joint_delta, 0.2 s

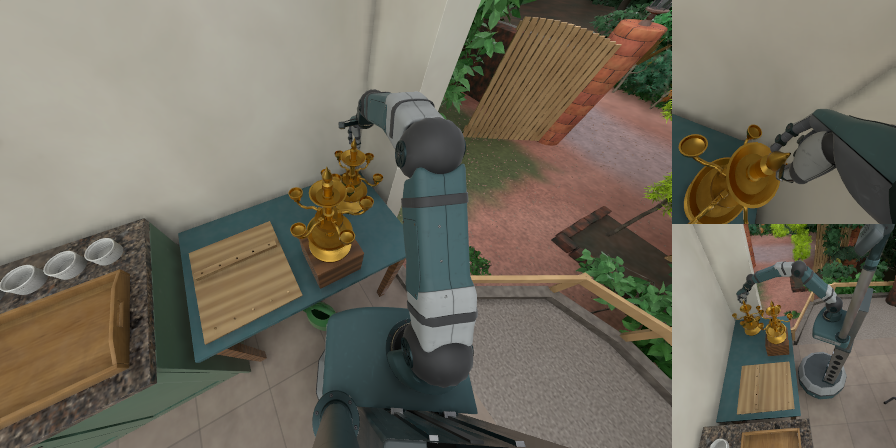R joints -10 42 72 29 1, 754 143 354, 0 1 -100, 99 17 0, 3, tips 2 34 124, 28 60 126, 7 45 70. Torso joints 715. Base. Head 3 56. Camera 11 177 895, 56 3 -83, 5 -100 0

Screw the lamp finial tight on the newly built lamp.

R500500501500500497t510506498i494492496m500500499 B500500500
